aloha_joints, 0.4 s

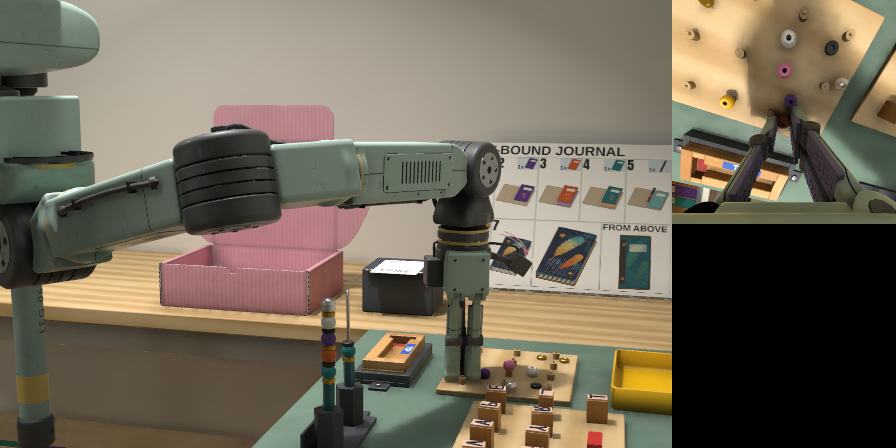R joints 32 105 -91 97 -75 88 46, 720 160 28, 0 0 -100, 33 -94 0, 17. Torso joints 569. Camera 898 -979 369, -28 95 -14, 96 29 0
[0.552, 1.834, -1.581, 1.702, -1.309, 1.532, 0.801, 0.14, 0.569]

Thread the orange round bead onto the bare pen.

[0.552, 1.834, -1.581, 1.703, -1.309, 1.531, 0.802, 0.07, 0.569]
